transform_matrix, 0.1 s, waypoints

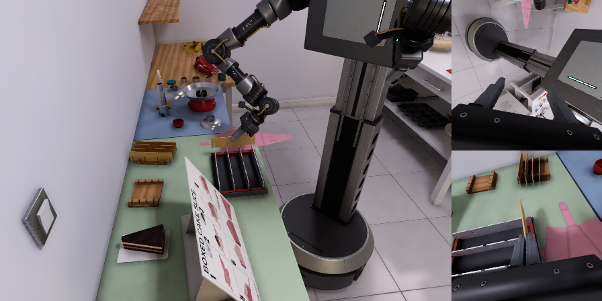R 370 -333 106, 54 -49 -68, -67 -74 0, 2. L 376 202 567, -61 -35 -71, -61 -35 70, 80. Base. Camera 1207 405 851, -59 -55 -59, -67 74 -3
right matrix: 0.509 -0.667 0.544 0.370 -0.454 -0.745 -0.489 -0.333 0.731 0.002 -0.682 0.106; gripper: 0.002
left matrix: 0.499 -0.615 -0.611 0.376 -0.867 -0.354 -0.351 0.202 -0.001 0.705 -0.709 0.567; gripper: 0.080
base: 0.000 0.000 0.000

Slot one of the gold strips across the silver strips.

right matrix: 0.509 -0.667 0.544 0.369 -0.455 -0.745 -0.487 -0.333 0.730 0.000 -0.683 0.105; gripper: 0.000
left matrix: 0.498 -0.615 -0.611 0.376 -0.867 -0.354 -0.351 0.202 0.000 0.705 -0.709 0.567
